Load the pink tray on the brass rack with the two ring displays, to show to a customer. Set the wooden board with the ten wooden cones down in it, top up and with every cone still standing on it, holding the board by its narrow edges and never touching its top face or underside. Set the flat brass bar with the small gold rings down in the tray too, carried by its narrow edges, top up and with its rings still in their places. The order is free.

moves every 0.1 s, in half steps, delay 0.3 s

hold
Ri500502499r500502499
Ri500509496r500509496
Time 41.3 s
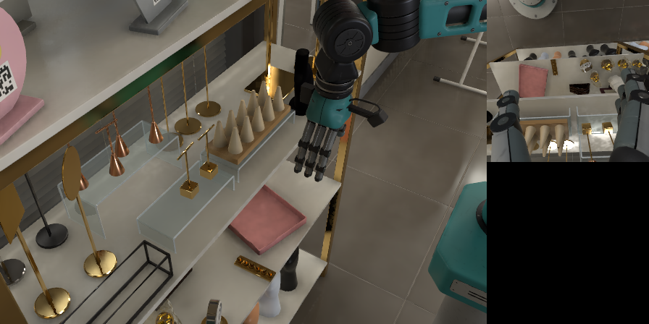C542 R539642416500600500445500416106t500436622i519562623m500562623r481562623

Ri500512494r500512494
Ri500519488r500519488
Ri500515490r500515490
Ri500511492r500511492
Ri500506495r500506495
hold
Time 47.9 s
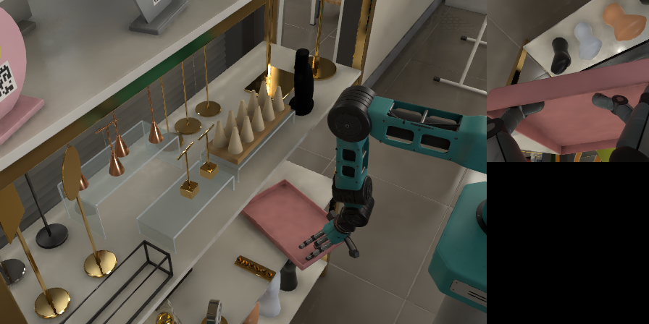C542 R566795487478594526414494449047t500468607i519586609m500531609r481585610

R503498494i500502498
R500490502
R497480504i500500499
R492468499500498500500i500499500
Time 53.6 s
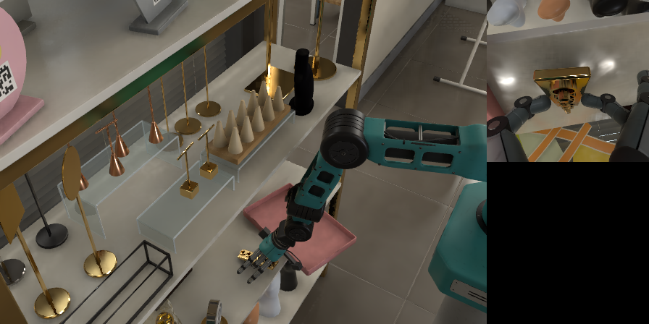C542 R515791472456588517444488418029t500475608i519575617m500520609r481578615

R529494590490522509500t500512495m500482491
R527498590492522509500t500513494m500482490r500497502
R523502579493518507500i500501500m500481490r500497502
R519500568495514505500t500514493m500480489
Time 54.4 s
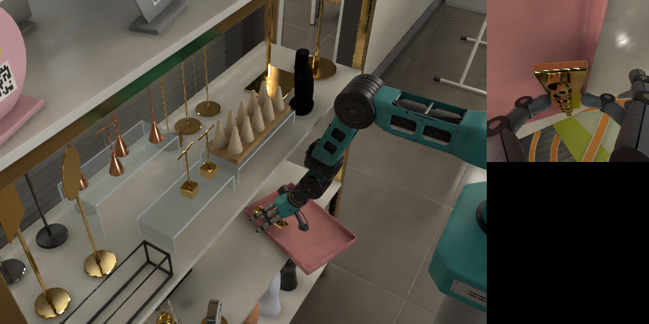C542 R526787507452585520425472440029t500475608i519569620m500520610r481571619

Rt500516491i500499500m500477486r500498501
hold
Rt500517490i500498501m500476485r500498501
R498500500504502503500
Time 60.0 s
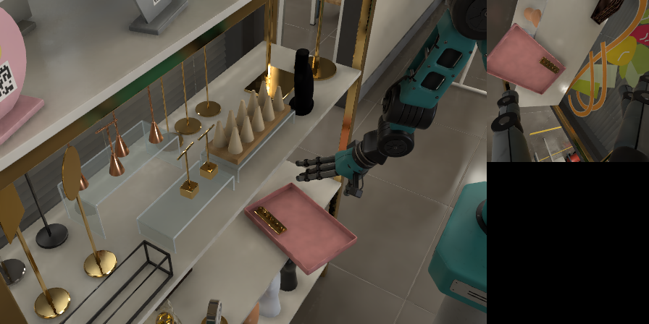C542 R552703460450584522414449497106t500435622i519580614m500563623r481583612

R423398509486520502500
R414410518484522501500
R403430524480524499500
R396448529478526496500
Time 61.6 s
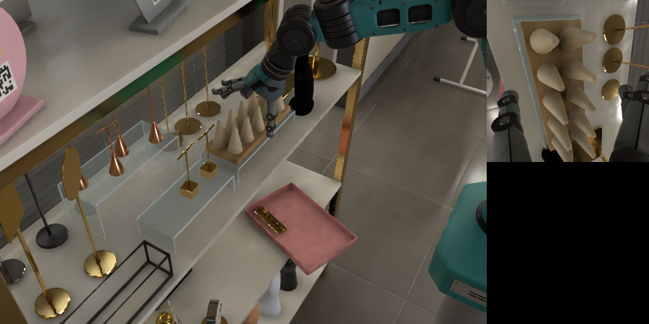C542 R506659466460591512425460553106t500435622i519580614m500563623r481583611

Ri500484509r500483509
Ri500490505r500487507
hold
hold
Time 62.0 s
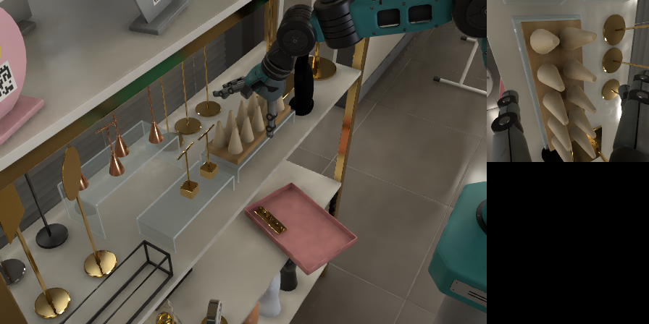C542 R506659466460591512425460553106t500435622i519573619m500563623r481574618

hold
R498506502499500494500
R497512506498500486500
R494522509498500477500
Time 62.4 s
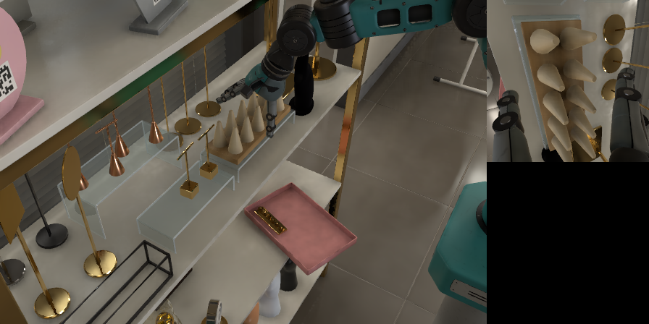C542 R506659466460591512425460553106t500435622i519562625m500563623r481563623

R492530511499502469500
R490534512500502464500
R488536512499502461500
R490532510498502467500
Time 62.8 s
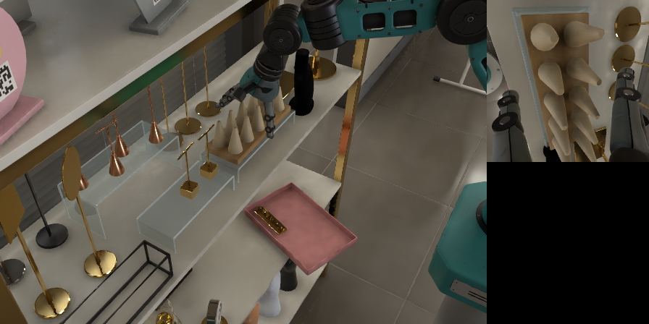C542 R505663468472595511421471553106t500436622i519561625m500563623r481563623

R495526507498500473500t500502500i500500498m500498500r500498500
R497520504501500484500t500505500i500496498m500495500r500495500
R498516500501500492500m500495500
R500510500t500503499r500497499
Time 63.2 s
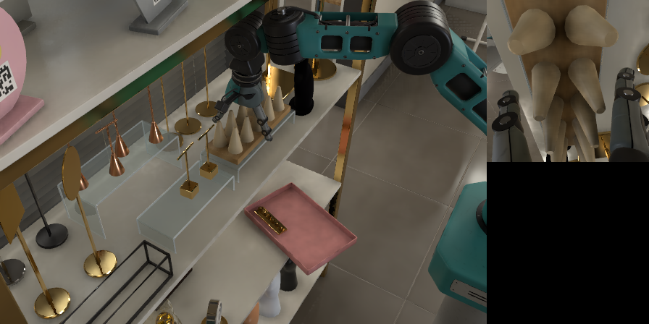C542 R503670470498599510417493555106t500436622i519561625m500563623r481563623

R500510498500500498500t500502500i500502499m500499500r500499500
Rt500513503i500495502m500493502r500494502
Rt500501500i500497500m500497500r500498500
Rt500503499i500494499m500495499r500495499
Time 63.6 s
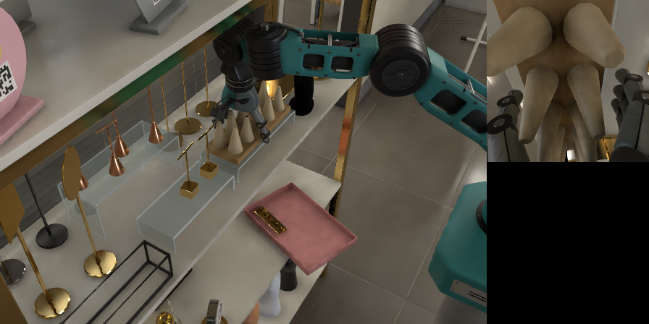C542 R503673470504599510416498555101t500441622i519557623m500557623r481557623

Rt500503498i500493499m500494499r500494499
Rt500508499i500491499m500491499r500491499
Rt500509500i500489500m500490500r500490500
Rt500504500i500499500m500499500r500499500
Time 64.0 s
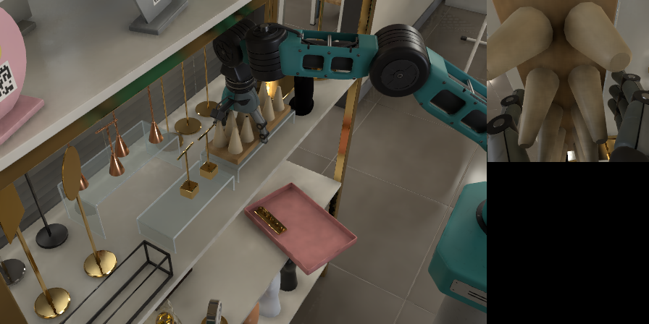C542 R503673470504599510416498555091t500446623i519552623m500552623r481553624

Rt500511502i500495501m500495501r500496501
Rt500524501i500489501m500489501r500490501
Rt500530500i500484501m500484501r500485501
Rt500529499
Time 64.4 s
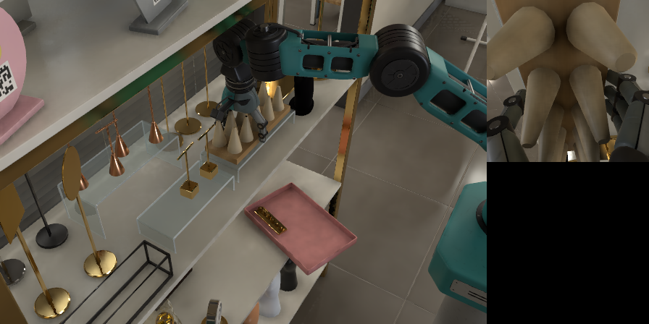C542 R503673470504599510416498555081t500450622i519546623m500546623r481546623

Rt500532496i500480499m500481499r500482499
hold
Rt500532496r500482499
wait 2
R502496500
R504494499
R509490495
R522486490500496500500
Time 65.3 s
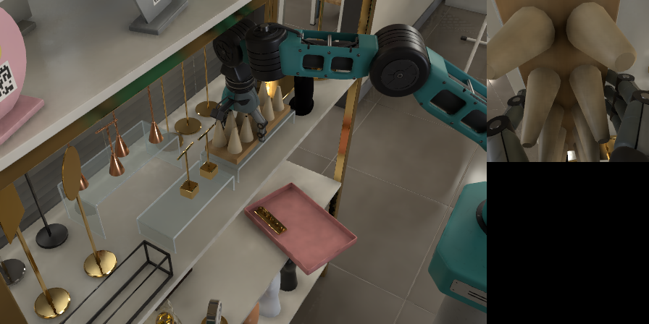C542 R503673470504599510416498555078t500451622i519544623m500544623r481544623

R535482484500494500500
R550480478500492500500
R564482472500488500500
R579486467500482500500
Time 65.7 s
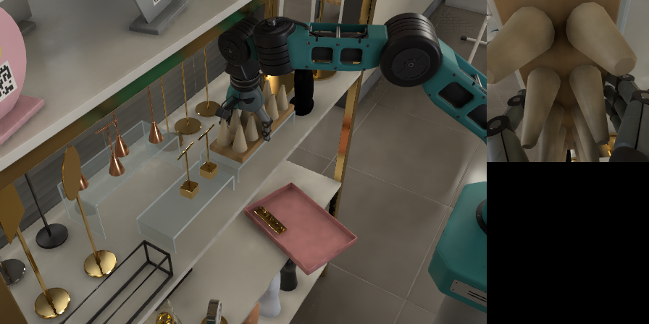C542 R507671469504599510415498553078t500451622i519544623m500544623r481544623

R592494461498478500500
R594506463498478500500
R595520466500478500500
R586540472500480500500
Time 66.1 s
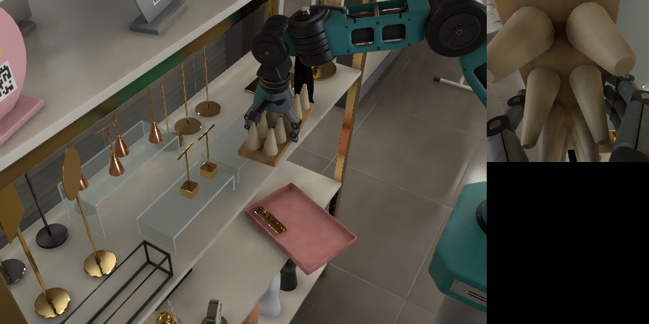C542 R522668462503599510410498543078t500451622i519544623m500544623r481544623

R577558477500482500500
R561578486500484498500
R552592495500486500500
R540600505500486500500
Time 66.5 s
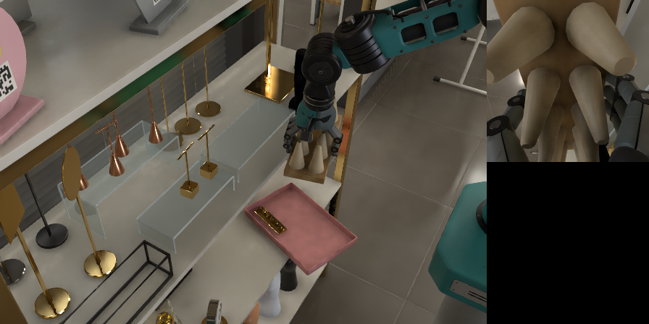C542 R542675455500599510404497528078t500451622i519544623m500544623r481544623

R532606514500486500500
R527608523500482500500
R524608528500478500500
R522606536500476500500
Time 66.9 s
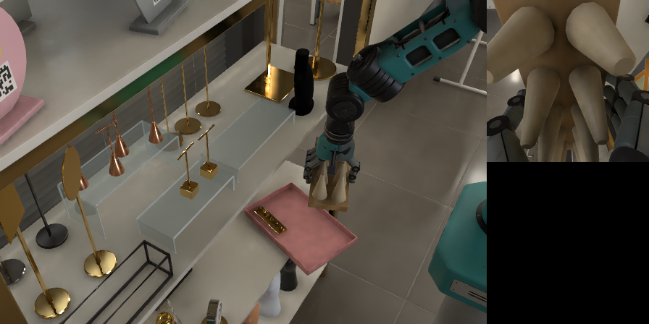C542 R552696454499599510401497517078t500451622i519544623m500544623r481544623

R522604540500474500500
R521604544502470500500
R518604548502470500500
R514604551500470500500
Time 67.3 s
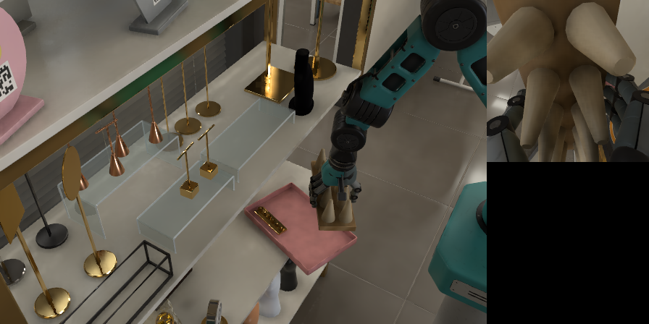C542 R557720461497600510400497500078t500451622i519544623m500544623r481544623

R508602550500472500500
R503600551502474500500
R501600555502472500500i500483499
R494596558500472500500
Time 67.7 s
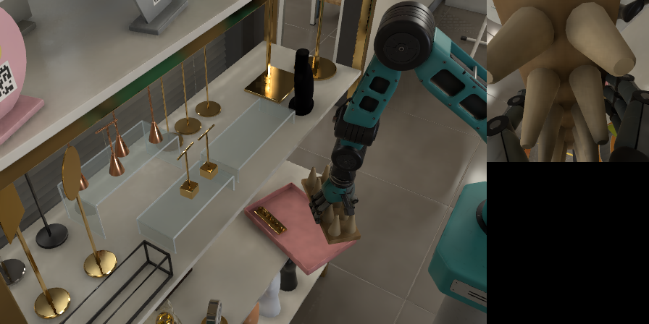C542 R561744472495600509403498476078t500451622i519544623m500544623r481544623

R488594559500474500500
R484584556502476502500
R483574552502478502500
R482556544500482500500
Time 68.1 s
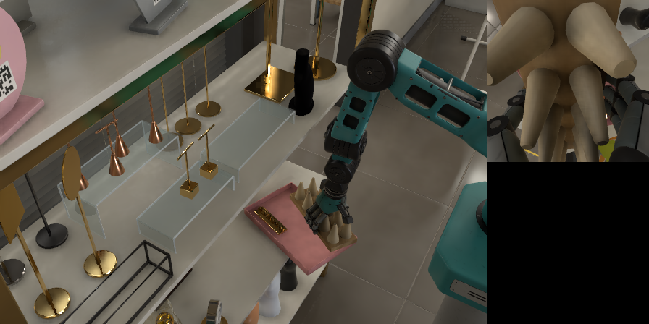C542 R560766484494600508410498457078t500451622i519544623m500544623r481544623

R484542536500486500500
R485526526502490500500
R489516516502494500500
hold
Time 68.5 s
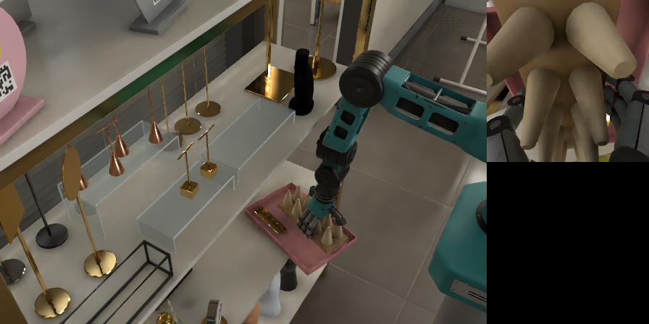C542 R557782495493600507418498443078t500451622i519544623m500544623r481544623

hold
R498498500
hold
hold
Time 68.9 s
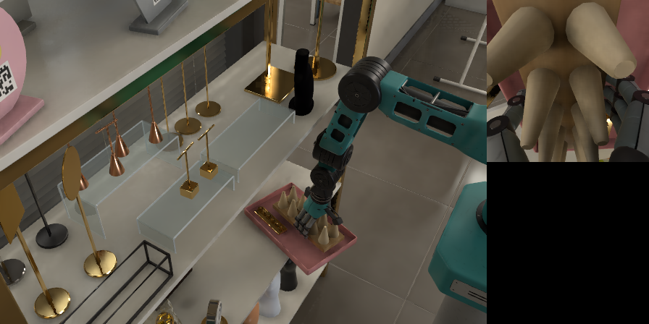C542 R555785498492599507420498440078t500451622i519544623m500544623r481544623

R502502502
R504506503
R504514503
R502520502
R502522500
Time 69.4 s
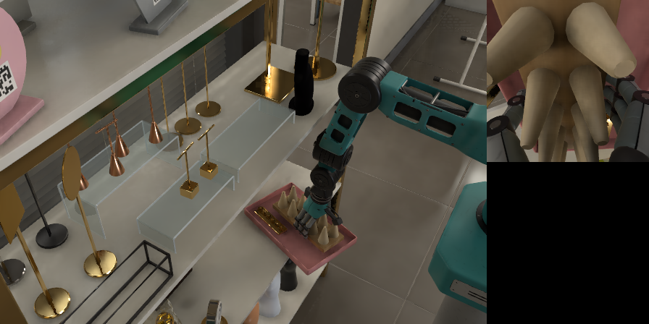C542 R555786498492599507420498440078t500451622i519544623m500544623r481544623

R502520500
R500514500
R500508500
R500504500
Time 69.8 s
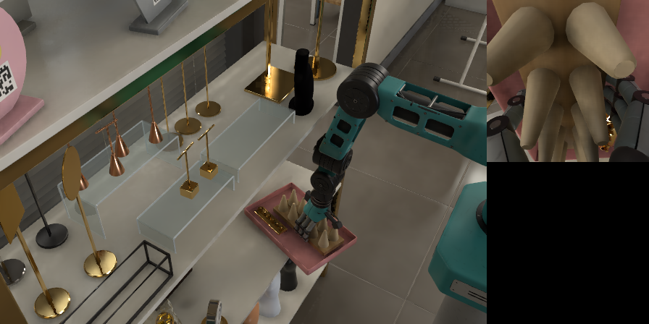C542 R556790498492599507420498440078t500451622i519544623m500544623r481544623

R500502500t500525499i500487500m500487500r500488500
Rt500509501i500496500m500496500r500496500
R500500500t500499500i500501500m500501500r500501500
hold
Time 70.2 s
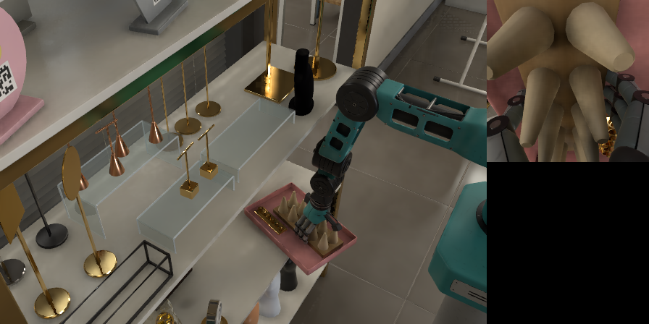C542 R556792498492599507420498440078t500451622i519544623m500544623r481544623

Ri500501500m500501500r500501500
Rt500499500
Rt500498500i500503500m500503500r500503500
Rt500494500i500506500m500506500r500507500
Rt500492499i500509500m500509500r500510500
Rt500494500i500508500m500508500
Rt500497500
hold
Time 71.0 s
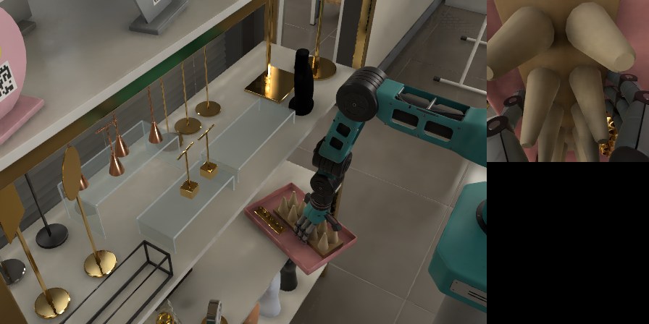C542 R556792498492599507420498440086t500447622i519548623m500548623r481549623

hold
hold
hold
Rt500501500
hold
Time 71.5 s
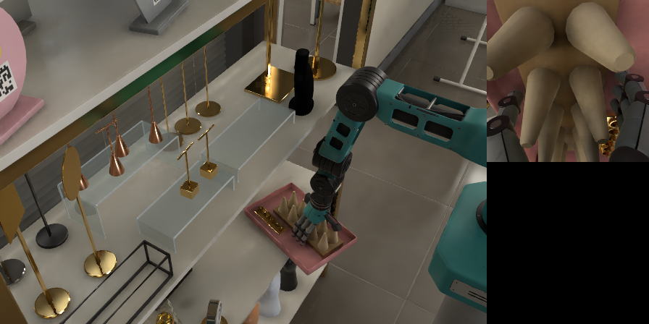C542 R556792498492599507420498440100t500441622i519556623m500556623r481556623

hold
R500496500
R500488500
R500472500502500502500
R500456500503500505500
R502440498505500509500
R507432493507498509500
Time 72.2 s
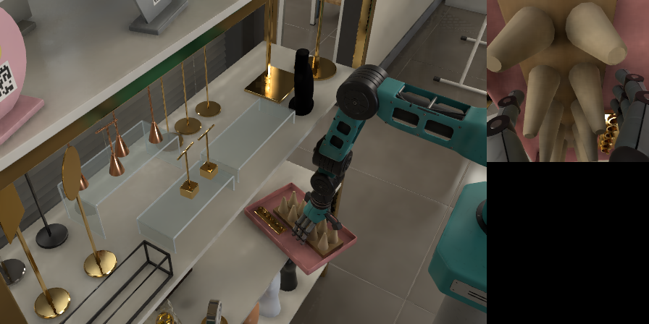C542 R556790498492599507420498440099t500443622i519556623m500556623r481556623

R520448477505496507500
R535476459504494503500
R553508442502492498500
R567530426501490494500
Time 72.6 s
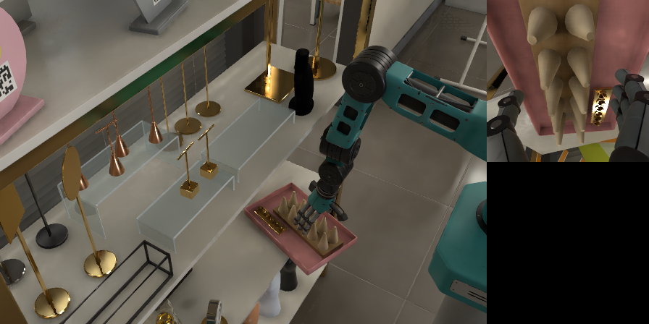C542 R557777497486598511421496439099t500443622i519556623m500556623r481556623

R570540423501488494500
R565542428501488494500
R555546442501490494500
R537546464501492496500
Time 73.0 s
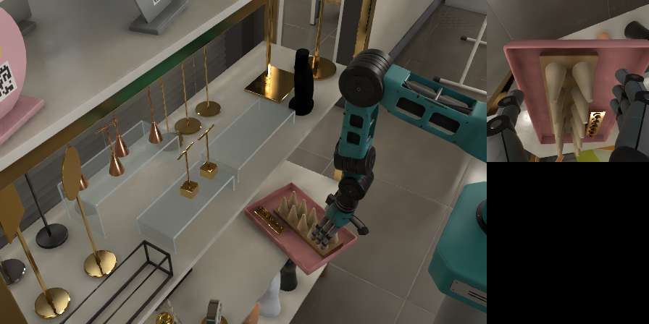C542 R569779483487598512425498434099t500443622i519556623m500556623r481556623

R515538486500494498500
R493526507
R481514515
R477504518
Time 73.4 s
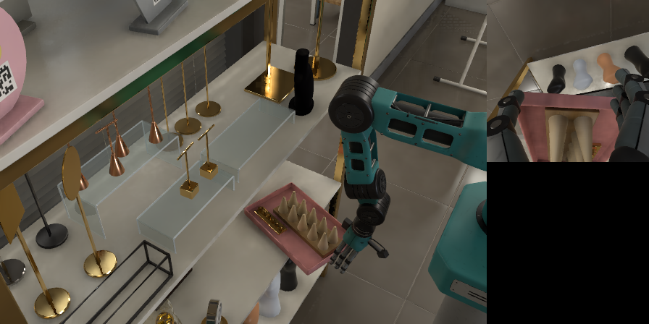C542 R579789472489599511430501428099t500443622i519556623m500556623r481556623

R475500518
R475500518
R475500518
R475500518
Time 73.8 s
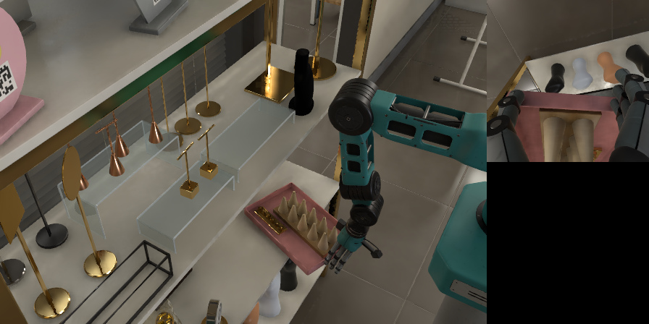C542 R575792476489599511430501428099t500442622i519556623m500556623r481556623

R473500518t500499500
R473500518
R475500518
R475500518
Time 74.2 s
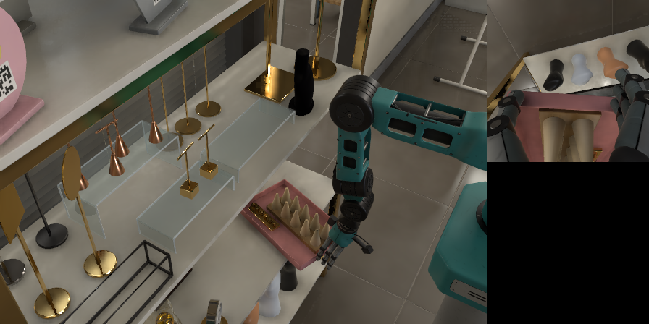C542 R570792480489599511430501428099t500442622i519556623m500556623r481556623

R475500518
R475500518t500501500
R475500516r500501500
R475500516
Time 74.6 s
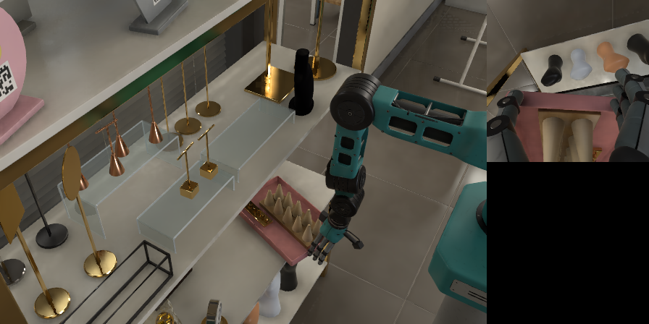C542 R564792483489599511430501428100t500441622i519556623m500556623r481556623

R475500518
R475500518
R475500518
R475500516
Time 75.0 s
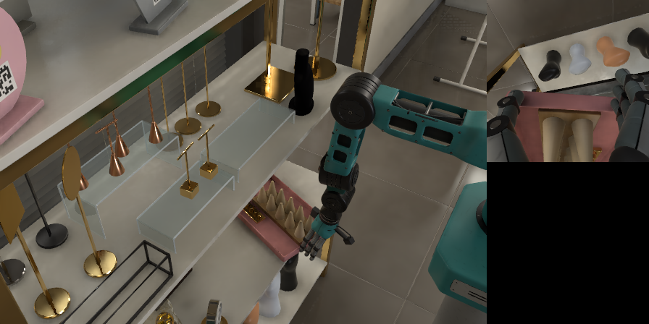C542 R559792487489599511430501428099t500442622i519556623m500556623r481557623

R477500516
R480498513r500500499
R486498510
R493500505
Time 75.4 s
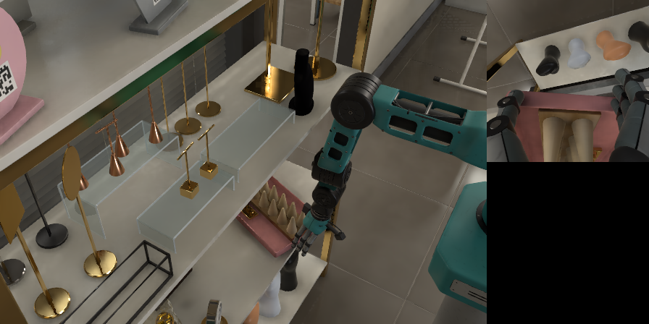C542 R553792491489599511430501428099t500442622i519556623m500556623r481557623

hold
hold
hold
R503498496
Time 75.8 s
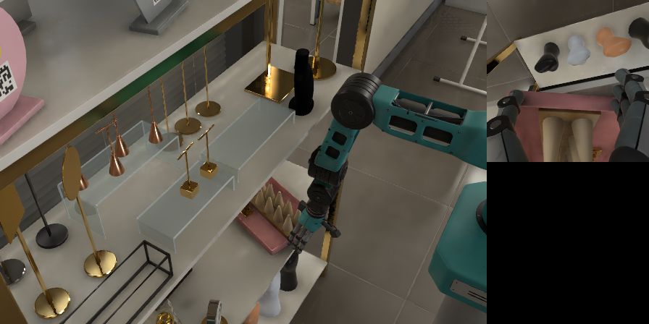C542 R551792493489599511430501428099t500442622i519556623m500556623r481557622

R506494491t500500501r500500501
R513486482
R521478473
R526464464t500501500
R531452461t500500499
R529448462
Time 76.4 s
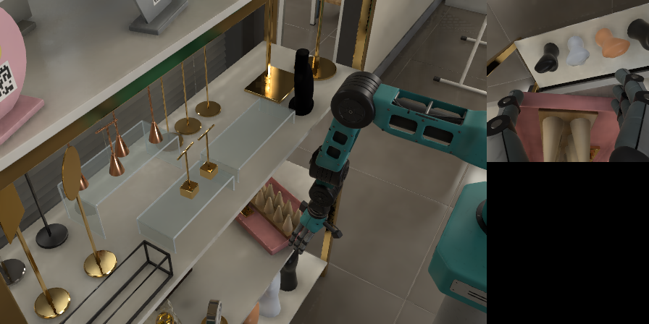C542 R552790491489599512431501428100t500442622i519556623m500556623r481557623

R526448466
R518462477
R513476486
R505488493
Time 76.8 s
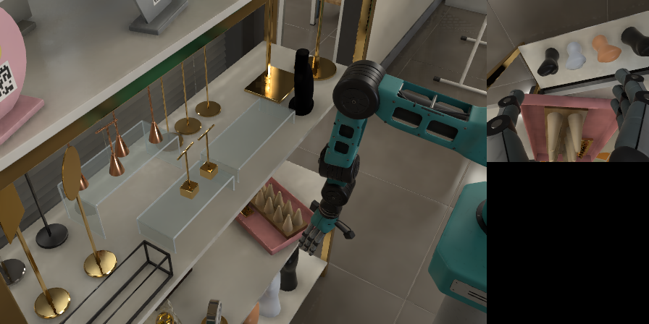C542 R558780483489599512430501428099t500442622i519556623m500556623r481557623

hold
R500500500
hold
hold
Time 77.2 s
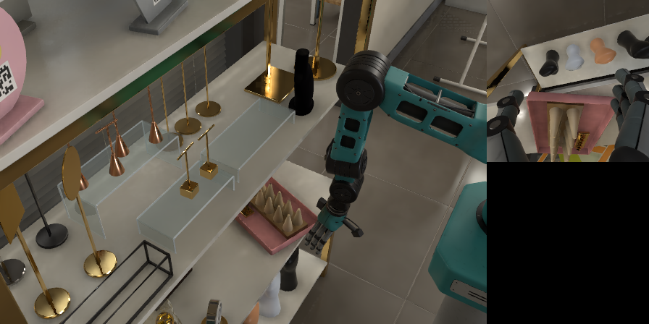C542 R561774479489599512430501428100t500442621i519556623m500556623r481557623

hold
hold
hold
hold
